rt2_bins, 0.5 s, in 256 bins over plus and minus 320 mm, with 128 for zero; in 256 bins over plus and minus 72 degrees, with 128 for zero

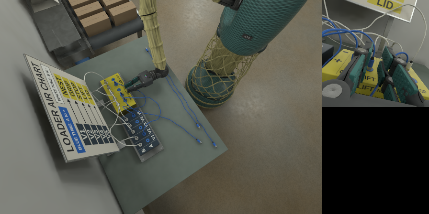R 793 -502 932, 84 -54 0, -54 -84 1, 21. Base. Camera 1116 -165 1809, -32 -12 -94, -45 89 4

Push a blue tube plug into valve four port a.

0 120 160 157 150 141 122 178 128 128 128
